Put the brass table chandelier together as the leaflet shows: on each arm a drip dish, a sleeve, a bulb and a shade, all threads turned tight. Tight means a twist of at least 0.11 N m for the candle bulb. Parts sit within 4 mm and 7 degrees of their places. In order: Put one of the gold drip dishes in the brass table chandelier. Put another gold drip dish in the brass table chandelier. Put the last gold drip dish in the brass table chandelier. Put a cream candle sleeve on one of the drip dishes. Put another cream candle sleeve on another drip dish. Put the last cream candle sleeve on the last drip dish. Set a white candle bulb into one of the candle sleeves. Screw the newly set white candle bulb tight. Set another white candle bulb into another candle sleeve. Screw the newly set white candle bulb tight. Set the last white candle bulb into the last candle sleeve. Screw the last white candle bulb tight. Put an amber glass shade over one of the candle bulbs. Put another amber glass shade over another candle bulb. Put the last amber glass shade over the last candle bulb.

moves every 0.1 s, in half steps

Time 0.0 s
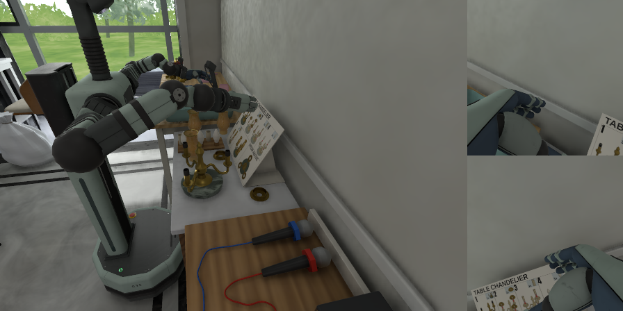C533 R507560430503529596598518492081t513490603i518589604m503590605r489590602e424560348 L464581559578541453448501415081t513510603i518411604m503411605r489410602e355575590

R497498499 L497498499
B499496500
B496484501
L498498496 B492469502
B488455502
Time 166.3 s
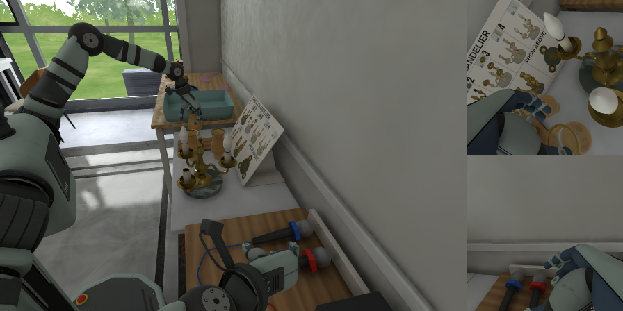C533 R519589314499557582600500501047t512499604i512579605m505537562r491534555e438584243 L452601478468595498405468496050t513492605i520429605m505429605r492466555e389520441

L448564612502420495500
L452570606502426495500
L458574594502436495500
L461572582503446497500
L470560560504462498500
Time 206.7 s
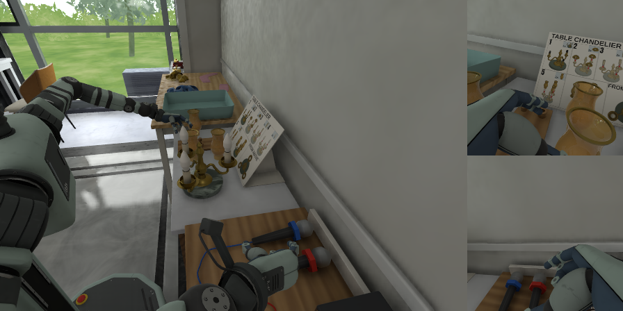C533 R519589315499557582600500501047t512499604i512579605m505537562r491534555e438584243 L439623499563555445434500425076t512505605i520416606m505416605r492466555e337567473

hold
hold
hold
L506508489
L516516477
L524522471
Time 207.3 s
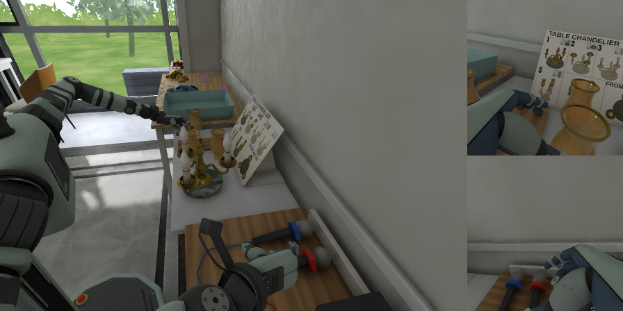C533 R519589314499557582600500501047t512499604i512579605m505537562r491534555e438584243 L442626496563555445434500425076t512505605i520416606m505416605r492466555e339567474

L528524470
L530526469
L529526471
L524520476
L517514484
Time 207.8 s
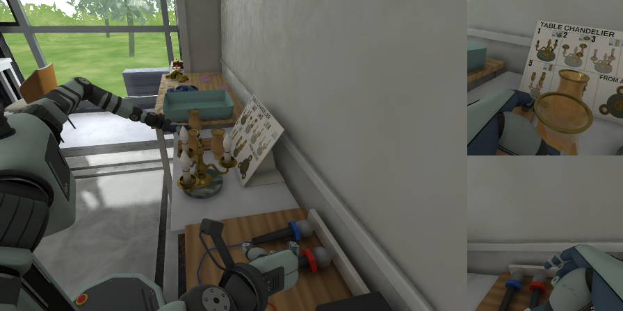C533 R519589314499557582600500501047t512499604i512579605m505537562r491534555e438584243 L449632489563555445434500425076t512505605i520416606m505416605r492466555e347568475

L507506490
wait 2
L498498501
Li500501500m500501500
Lt500496500i500505500m500505500
L499498503t500493500i500508500m500508500
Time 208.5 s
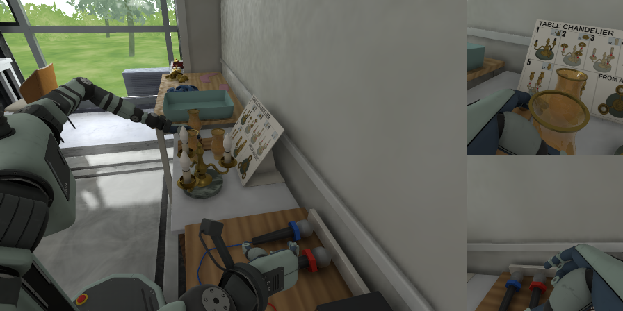C533 R519589314499557582600500501047t512499604i512579605m505537562r491534555e438584243 L450633488563555445434500425074t512504605i520418606m505418605r492466555e348568475

Lt500490500i500510500m500511500
Lt500491500i500510500m500511500
Lt500491500i500510500m500511500
Lt500502500i500498500m500500499
Lt500497500i500498500m500502499
Lt500492500i500499500m500503499r500500498
Lt501489500i500503500m500505500
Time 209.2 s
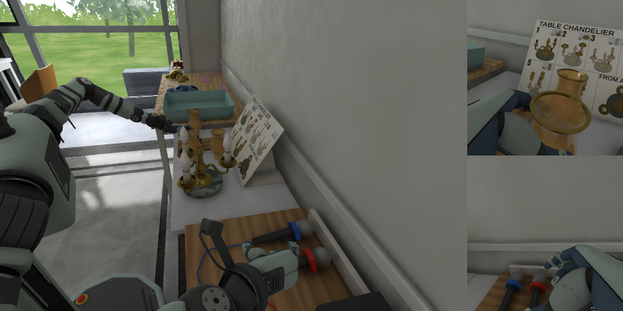C533 R519589314499557582600500501047t512499604i512579605m505537562r491534555e438584243 L450632489563555445434500425056t513496605i520428606m505427605r492466555e348568475

Lr500500497
Lt500490500i500504500m500508500
L499496498m500509499r500500498
L501474497r500500498
L506444495m500508499r500500498
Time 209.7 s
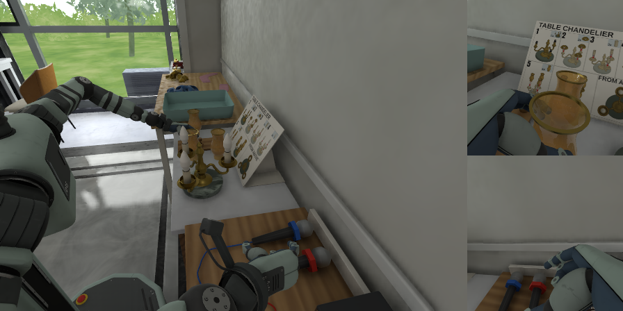C533 R519589315499557582600500501047t512499604i512579605m505537562r491534555e438584243 L450631488563555445434500425054t512495605i520430606m505427605r492466551e348568475

L521414484
L538394472t501489500r500500498
L550386460
L554388451500502500500e521452493
L548394436500510500500r500499498e523456492
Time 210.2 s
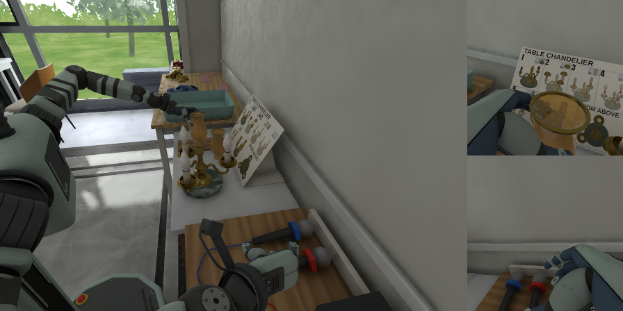C533 R519589314499557582600500501047t512499604i512579605m505537562r491534555e438584243 L462603479562555444433500426053t512495605i520430606m505427605r492466549e348557474

L537400422500518500500
L522408409500528500500
L507414400500536500500
L487418400500542500500r500499499
L469420404499542498500
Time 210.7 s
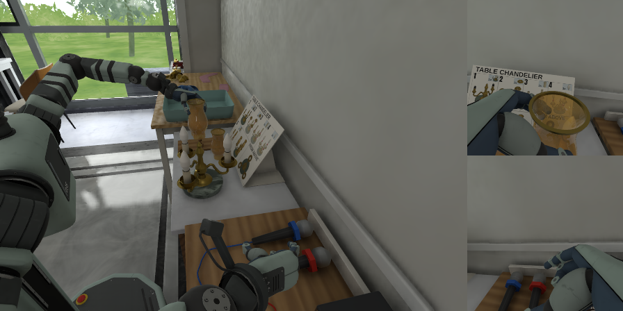C533 R519589314499557582600500501047t512499604i512579605m505537562r491534555e438584243 L464580454543555429415500448053t512495605i520430606m505427605r492465547e351546471

L453426418499538498500
L446434435500532500500
L452448454500524500500
L463464468500514500500
L478482486
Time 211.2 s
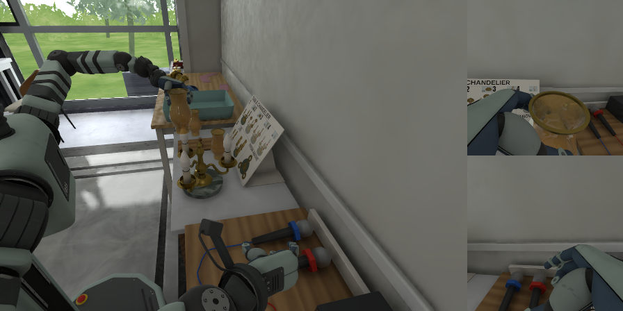C533 R519589314499557582600500501047t512499604i512579605m505537562r491534555e438584243 L453567440527555421405500467053t512495605i520430606m505427605r492464546e344543469

hold
hold
hold
L504500474500502500500
L510500449
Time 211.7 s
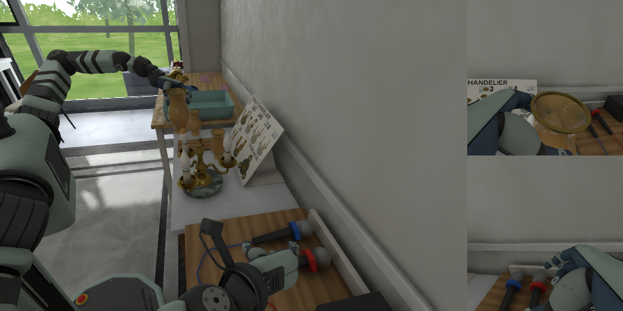C533 R519589315499557582600500501047t512499604i512579605m505537562r491534555e438584243 L453567439527555421405500468053t512495605i520430606m505427605r492464546e344543468

L514500430
L516500420502500499500
L517504417
L515506423
L512512440
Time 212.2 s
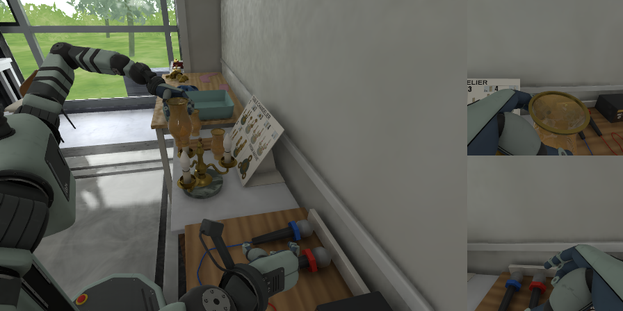C533 R519589314499557582600500501047t512499604i512579605m505537562r491534555e438584243 L458568417526556421405500468053t512495605i520430606m505427605r492464546e351536466

L507516457502500499500
L503528477
L498536492
L496552502t502490500e513526514
L497560503
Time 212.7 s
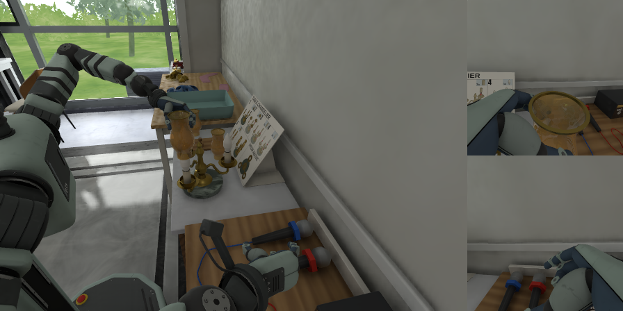C533 R519589314499557582600500501047t512499604i512579605m505537562r491534555e438584243 L459579413527556422405501468053t513495605i520430606m505427605r492464546e356537466

L496572502
L496576500
L496576502500498500500
L498566501
L497550499
